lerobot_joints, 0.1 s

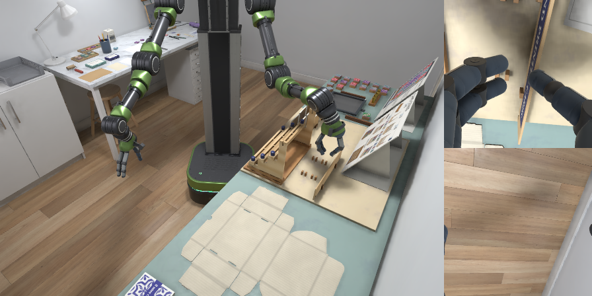R joints 10 53 21 2 -104 3, 692 -325 41, 19 -3 -98, 96 -22 19, 126, tips 0 -75 146, 12 74 147, -12 74 147. L joints 24 34 72 -25 -72 -141, 646 527 133, 1 1 -100, 46 89 2, 18, tips 0 18 145, 12 -17 147, -12 -17 147. Torso joints 603. Base. Camera 1649 206 914, -78 -10 -61, -10 99 -3
{"right_j1.pos": 10.1, "right_j2.pos": 53.5, "right_j3.pos": 21.5, "right_j4.pos": 1.9, "right_j5.pos": -103.8, "right_j6.pos": 2.7, "right_grip.pos": 100, "right_thumb_x.pos": 0.0, "right_thumb_y.pos": -74.9, "right_thumb_z.pos": 145.6, "right_index_x.pos": 11.5, "right_index_y.pos": 73.6, "right_index_z.pos": 146.7, "right_middle_x.pos": -11.5, "right_middle_y.pos": 73.6, "right_middle_z.pos": 146.7, "left_j1.pos": 24.5, "left_j2.pos": 33.6, "left_j3.pos": 71.7, "left_j4.pos": -24.8, "left_j5.pos": -72.4, "left_j6.pos": -141.1, "left_grip.pos": 14, "left_thumb_x.pos": 0.0, "left_thumb_y.pos": 18.1, "left_thumb_z.pos": 145.5, "left_index_x.pos": 11.5, "left_index_y.pos": -17.2, "left_index_z.pos": 146.8, "left_middle_x.pos": -11.5, "left_middle_y.pos": -17.2, "left_middle_z.pos": 146.8, "t1.pos": 602.8, "forward.pos": 0.0, "left.pos": 0.0, "turn_left.pos": 0.0}

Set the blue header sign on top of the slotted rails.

{"right_j1.pos": 10.1, "right_j2.pos": 53.3, "right_j3.pos": 21.8, "right_j4.pos": 1.9, "right_j5.pos": -103.9, "right_j6.pos": 2.7, "right_grip.pos": 100, "right_thumb_x.pos": 0.0, "right_thumb_y.pos": -74.8, "right_thumb_z.pos": 145.6, "right_index_x.pos": 11.5, "right_index_y.pos": 73.6, "right_index_z.pos": 146.8, "right_middle_x.pos": -11.5, "right_middle_y.pos": 73.6, "right_middle_z.pos": 146.8, "left_j1.pos": 25.3, "left_j2.pos": 39.0, "left_j3.pos": 58.1, "left_j4.pos": -24.0, "left_j5.pos": -64.3, "left_j6.pos": -140.9, "left_grip.pos": 14, "left_thumb_x.pos": 0.0, "left_thumb_y.pos": 17.7, "left_thumb_z.pos": 146.1, "left_index_x.pos": 11.5, "left_index_y.pos": -17.3, "left_index_z.pos": 146.9, "left_middle_x.pos": -11.5, "left_middle_y.pos": -17.2, "left_middle_z.pos": 146.8, "t1.pos": 602.8, "forward.pos": 0.2, "left.pos": -0.1, "turn_left.pos": 0.0}
